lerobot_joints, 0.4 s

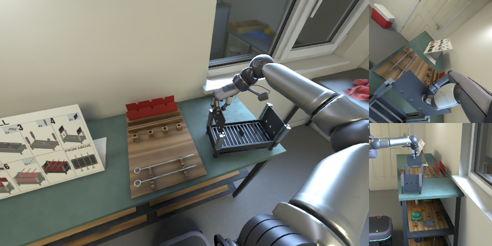R joints 127 71 57 85 -43 -76 -67, 480 -283 231, 1 5 -100, 26 96 5, 0, tips 12 32 104, 19 42 105, 6 43 105, -8 36 47. Torso joints 801. Base. Head -18 48. Camera 126 -27 622, 64 -21 -74, -31 -95 0
{"j1.pos": 126.9, "j2.pos": 70.6, "j3.pos": 57.1, "j4.pos": 84.7, "j5.pos": -42.5, "j6.pos": -76.2, "j7.pos": -67.3, "grip.pos": 0, "thumb_x.pos": 12.5, "thumb_y.pos": 32.2, "thumb_z.pos": 104.0, "index_x.pos": 19.1, "index_y.pos": 41.8, "index_z.pos": 105.4, "middle_x.pos": 5.7, "middle_y.pos": 43.0, "middle_z.pos": 105.2, "ring_x.pos": -8.3, "ring_y.pos": 36.1, "ring_z.pos": 47.0, "t1.pos": 800.6, "forward.pos": 0.0, "left.pos": 0.0, "turn_left.pos": 0.0, "pan.pos": -18.1, "tilt.pos": 48.0}

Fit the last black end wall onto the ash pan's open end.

{"j1.pos": 121.6, "j2.pos": 71.6, "j3.pos": 54.4, "j4.pos": 86.5, "j5.pos": -42.4, "j6.pos": -69.9, "j7.pos": -72.4, "grip.pos": 0, "thumb_x.pos": 15.1, "thumb_y.pos": 45.1, "thumb_z.pos": 99.0, "index_x.pos": 19.3, "index_y.pos": 40.0, "index_z.pos": 104.1, "middle_x.pos": 4.6, "middle_y.pos": 37.5, "middle_z.pos": 102.2, "ring_x.pos": -8.2, "ring_y.pos": 36.1, "ring_z.pos": 46.9, "t1.pos": 800.6, "forward.pos": 0.0, "left.pos": 0.0, "turn_left.pos": 0.0, "pan.pos": -18.0, "tilt.pos": 48.0}
